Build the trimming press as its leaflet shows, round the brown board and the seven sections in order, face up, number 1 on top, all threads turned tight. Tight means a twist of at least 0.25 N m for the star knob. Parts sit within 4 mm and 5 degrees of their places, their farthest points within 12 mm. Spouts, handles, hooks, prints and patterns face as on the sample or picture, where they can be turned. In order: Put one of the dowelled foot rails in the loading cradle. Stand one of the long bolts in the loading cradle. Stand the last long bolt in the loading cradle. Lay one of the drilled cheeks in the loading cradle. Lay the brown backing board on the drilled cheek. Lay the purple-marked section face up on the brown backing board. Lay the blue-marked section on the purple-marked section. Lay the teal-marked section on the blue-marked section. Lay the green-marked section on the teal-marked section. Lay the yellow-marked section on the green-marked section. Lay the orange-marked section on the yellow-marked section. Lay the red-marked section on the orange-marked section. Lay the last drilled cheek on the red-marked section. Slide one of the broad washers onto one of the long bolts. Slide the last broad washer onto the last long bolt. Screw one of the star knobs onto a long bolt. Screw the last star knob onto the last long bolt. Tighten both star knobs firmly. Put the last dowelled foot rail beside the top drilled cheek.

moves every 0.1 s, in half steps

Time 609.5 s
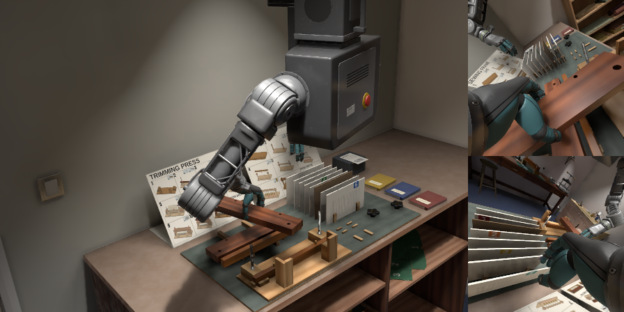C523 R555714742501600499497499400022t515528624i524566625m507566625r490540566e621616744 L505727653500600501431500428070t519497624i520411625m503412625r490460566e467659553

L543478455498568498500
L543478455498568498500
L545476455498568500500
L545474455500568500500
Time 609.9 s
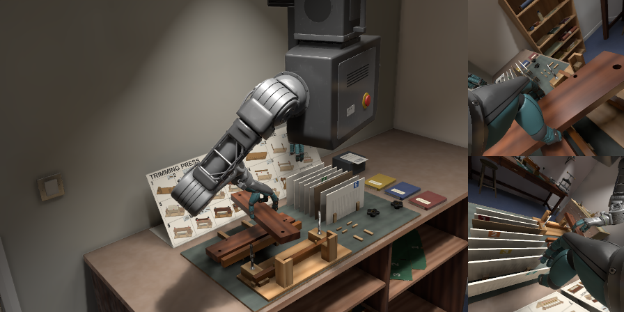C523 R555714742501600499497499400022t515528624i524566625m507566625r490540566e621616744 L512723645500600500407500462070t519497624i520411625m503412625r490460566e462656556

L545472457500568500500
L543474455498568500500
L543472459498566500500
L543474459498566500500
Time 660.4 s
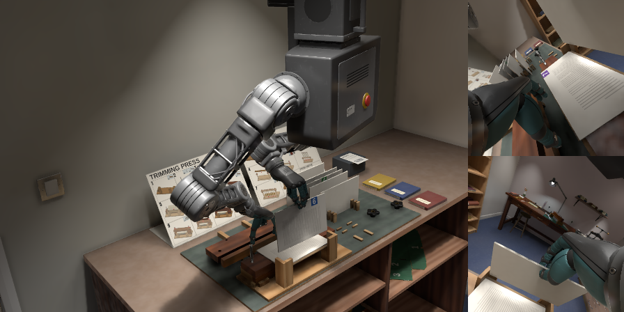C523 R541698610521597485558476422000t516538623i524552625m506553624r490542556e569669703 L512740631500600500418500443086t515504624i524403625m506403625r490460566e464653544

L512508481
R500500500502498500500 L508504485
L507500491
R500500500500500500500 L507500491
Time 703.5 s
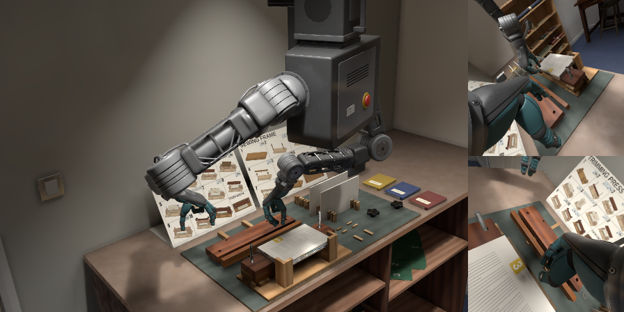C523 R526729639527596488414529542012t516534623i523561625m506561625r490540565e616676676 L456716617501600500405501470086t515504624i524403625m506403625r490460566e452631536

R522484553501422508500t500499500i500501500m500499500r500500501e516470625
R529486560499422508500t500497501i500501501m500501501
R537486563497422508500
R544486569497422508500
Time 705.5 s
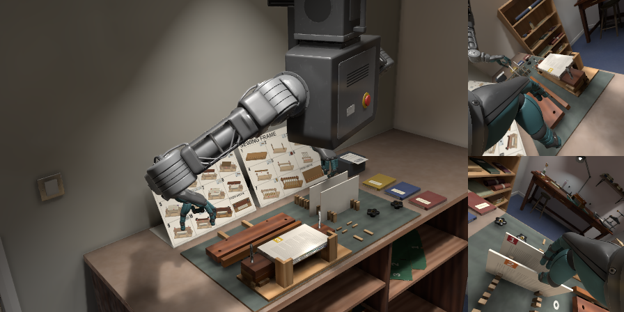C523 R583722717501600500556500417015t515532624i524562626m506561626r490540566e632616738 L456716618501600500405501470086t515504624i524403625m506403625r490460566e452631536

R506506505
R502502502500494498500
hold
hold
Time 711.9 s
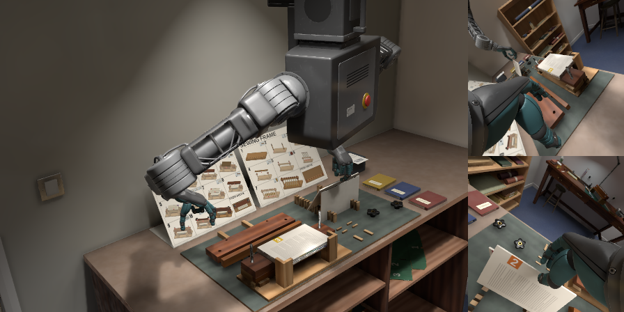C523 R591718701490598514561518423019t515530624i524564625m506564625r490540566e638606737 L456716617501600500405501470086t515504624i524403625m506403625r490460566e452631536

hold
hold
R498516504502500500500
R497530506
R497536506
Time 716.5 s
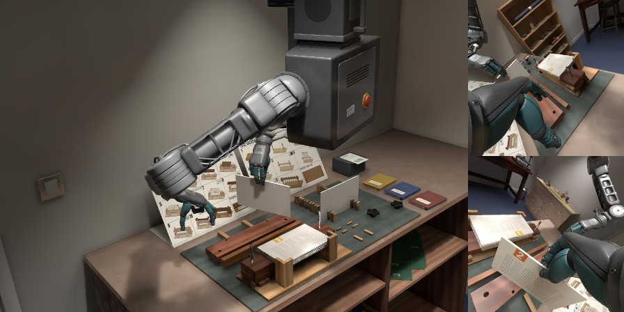C523 R512707674498600499452498412000t516539624i523554625m506552625r490543556e605653729 L456716617501600500405501470086t515504624i524403625m506403625r490460566e452631536

R493484455501584506500
R500484444501584506500
R509482437501582506500
R518482432502582504500
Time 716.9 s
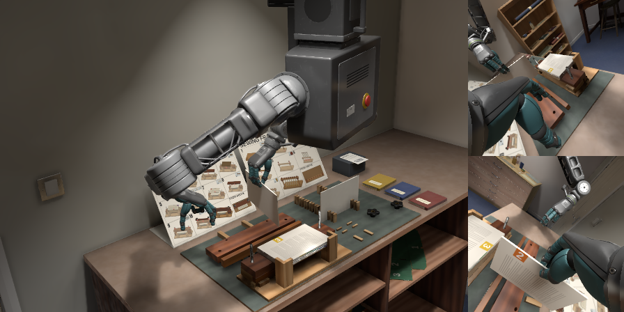C523 R511704665495600502415497447000t515539624i523554625m506552625r490543556e614662717 L456716617501600500405501470086t515504624i524403625m506403625r490460566e452632536

R527484427502580504500
R533484419502578504500e537554351
R540486414504576502500e532538345
R547486407504576502500e531522336
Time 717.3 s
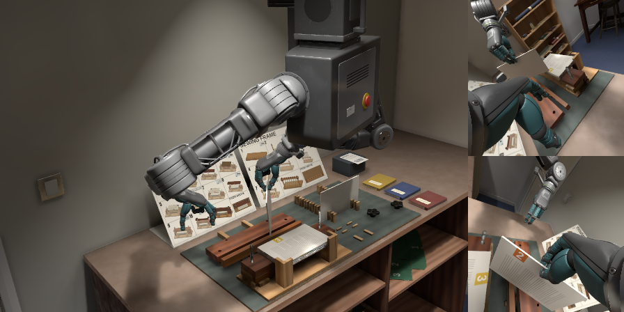C523 R517701648495600506400494507000t515539624i523554625m506552625r490543556e622673688 L456716618501600500405501470086t515504624i524403625m506403625r490460566e452632536

R556488398504576500500e529506332
R567488389506578501500e527488336
R573488386506578501500e520474345
R576490384504572500500e516464363
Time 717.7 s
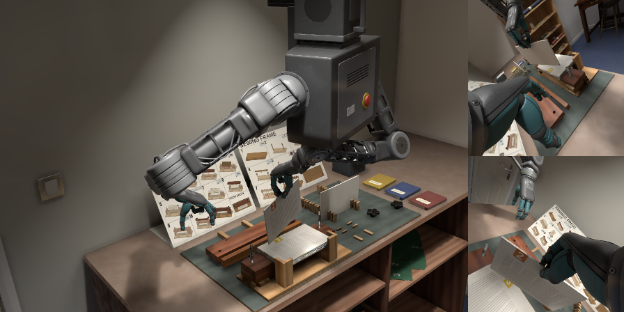C523 R529698627498599511419493558000t515539624i523554625m506552625r490543556e627671655 L456716617501600500405501470086t515504624i524403625m506403625r490460566e452631536

R573494394504560500500e509462386
R560498416502536500500e510468427
R545502443500514500500e519472456
R525502471e517480478
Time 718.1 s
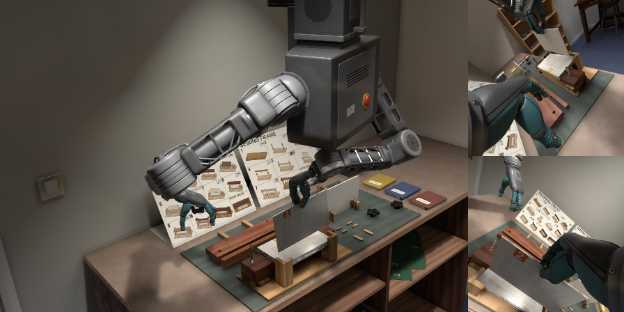C523 R541697610501599512438491578000t515539624i523554625m506552625r490543556e630665638 L456716617501600500405501470086t515504624i524403625m506403625r490460566e452632536

hold
R500500498
R500500500500500498500
hold
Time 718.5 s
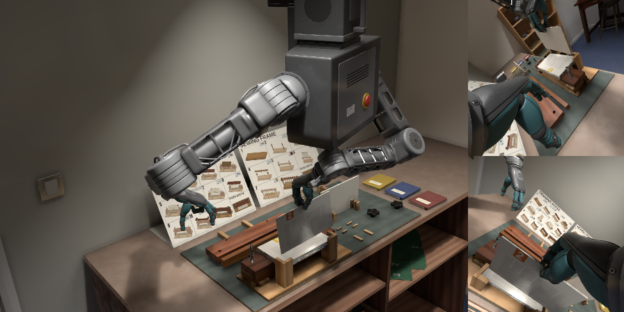C523 R543697607501599512438491578000t515539624i523554625m506552625r490543556e631663637 L456716617501600500405501470086t515504624i524403625m506403625r490460566e452631536

R500500500
R500502502
R496506504
R491510505
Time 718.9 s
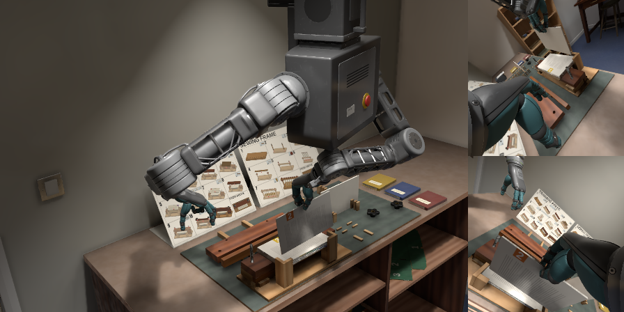C523 R543698607502599512438492578000t515539624i523554625m506552625r490543556e630664637 L456716617501600500405501470086t515504624i524403625m506403625r490460566e452631536

R494514503
R498516500
R500518498
R498518498
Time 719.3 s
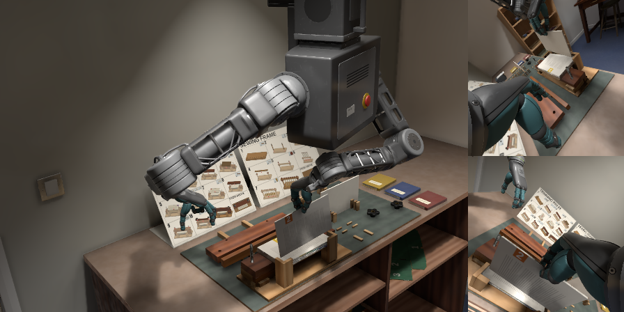C523 R542701608502599512438492578000t515539624i523554625m506552625r490543556e630664637 L456716617501600500405501470086t515504624i524403625m506403625r490460566e452631536

R496516498
R494514497
R496510498
R500506500498500500500
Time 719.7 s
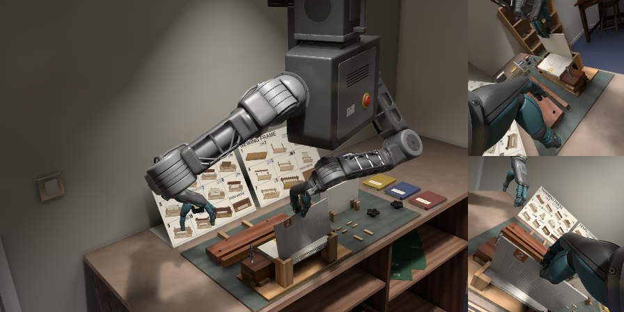C523 R541704607502599512438491578000t515539624i523554625m506552625r490543556e629665637 L456716617501600500405501470086t515504624i524403625m506403625r490460566e452631536

R504510515485500494500
R507516529467502486500
R498518536452502476500
R484518536447504472500
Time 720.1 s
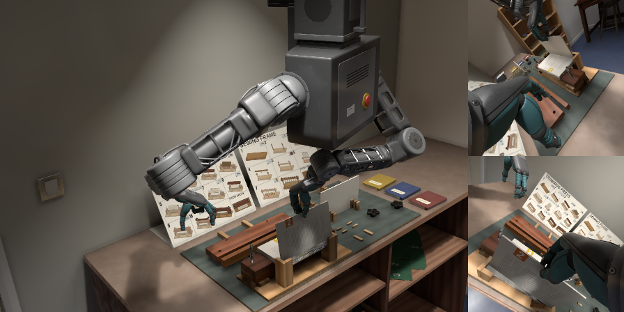C523 R543707611511599493439513578000t515539624i523553625m506553625r490543556e632664640 L456716618501600500405501470086t515504624i524403625m506403625r490460566e452631536

R465522544449502468500e471510487
R458530552455502469500e449520484
R458538554468500478500
R462544548481500488500
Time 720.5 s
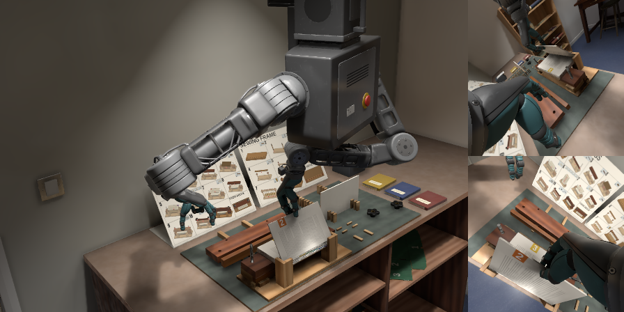C523 R536713620530588463447548570000t515539624i523553625m506553625r490543556e625667637 L456716617501600500405501470086t515504624i524403625m506403625r490460566e452631536

R467552543491500493500e460532534
R469558539493500493500t500515494e463534546
R476562533493500495500e467528547
R481562524493500495500e472524549
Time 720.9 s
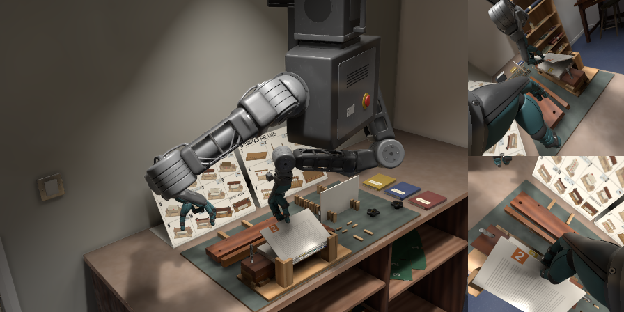C523 R530724628534584457449555566000t515540623i523555626m506554626r490543556e617673644 L456716617501600500405501470086t515504624i524403625m506403625r490460566e452631536

R486558519494500495500e476524556
R490550515496500496500t500513496i499490496m499490495e480520554
R495536507496500498500e487512541
R498524504e493506529
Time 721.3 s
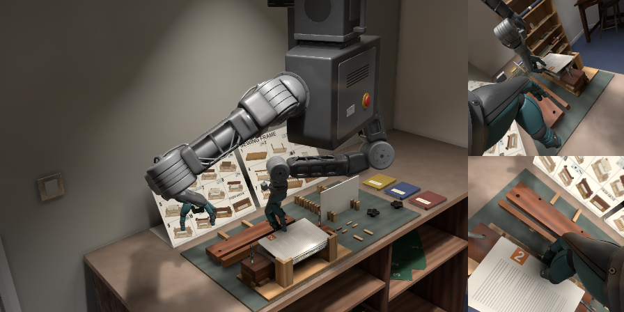C523 R527734630537580454451559564002t515540623i525558626m506555627r490543556e612677654 L456716617501600500405501470086t515504624i524403625m506403625r490460566e452631536

Re498502516
Rt501513495i497489496
hold
R502504500
Rt501510497i497492497m499491495
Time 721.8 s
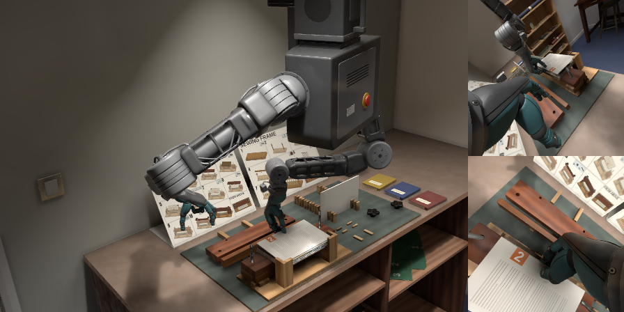C523 R527735630538580453451560563002t514540623i525558626m506556627r490543556e611677656 L456716617501600500405501470086t515504624i524403625m506403625r490460566e452631536

Rt500503499i499497499m500497498e503502508
R502502498506500505500t500499500i500501500m500501500e504502519
R504502498511500509500t500497500i501503500m500503500e507502529
R504500496519500514500t500496500i501506500m500505500
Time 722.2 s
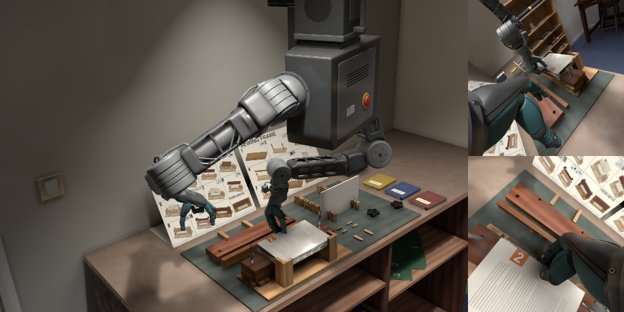C523 R527735630535582455450557565006t514537624i525558626m506558627r490543556e611677659 L456716617501600500405501470086t515504624i524403625m506403625r490460566e452631536

R504500496524500519500t501487500i500513499m500514498r500498504
R505500494528500521500t501485500i499513499m500514497r500499505
R504500496528500521500t501488501i499512500m500512498r500499505
R503498494524500519500t500498501i499502500m500504500r500499506
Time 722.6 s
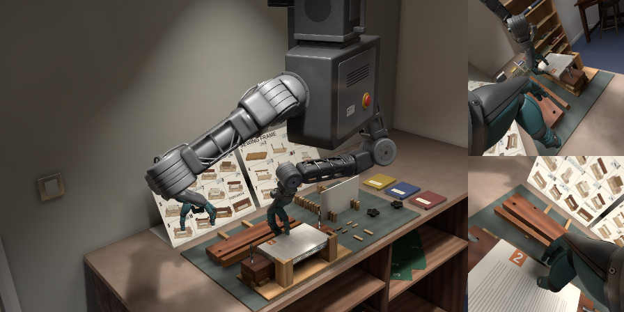C523 R527735630522594473443535574035t515522624i524572625m506572624r490541562e615677661 L456716617501600500405501470086t515504624i524403625m506403625r490460566e452631536

R501498494513500512500t500503501i499497501m500497501
R500500498506500505500t500504500i500496500m500495501
Ri500497500
Rr500500501
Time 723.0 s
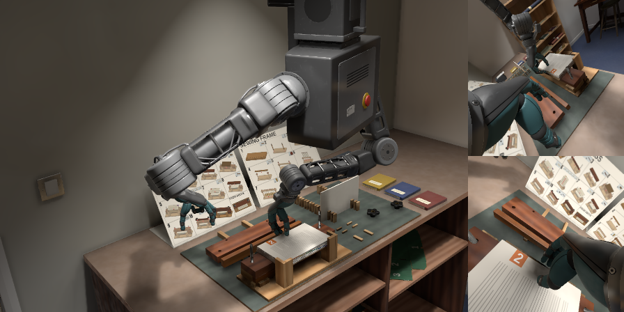C523 R527735630519596477442529576027t515526624i524568625m506568625r490540565e617676661 L456716617501600500405501470086t515504624i524403625m506403625r490460566e452631536

R500496502t500505500i500495500m500495500
R493484511m500495500
R486472520500494500500t500505500i500495500m500495500e490506517
R485470522502472502500t500504499i500498500m500498499e491506541
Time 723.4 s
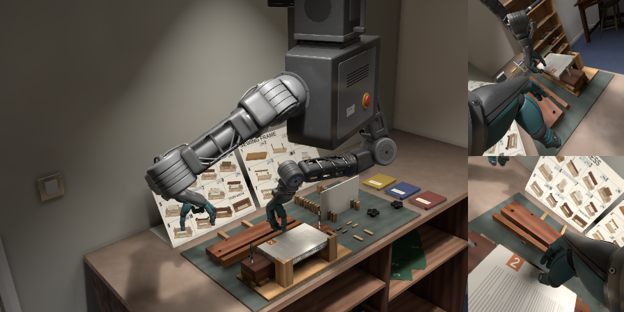C523 R525732633519596478439529574016t515531624i524563625m506562625r490540566e616677662 L456716617501600500405501470086t515504624i524403625m506403625r490460566e452631536

R494476521504446504500t499500500m500499500e496504566
R505482525504430504500t499500500e506496585
R512484532503424506500t500499500e513490600
R522484537503422506500e520478611
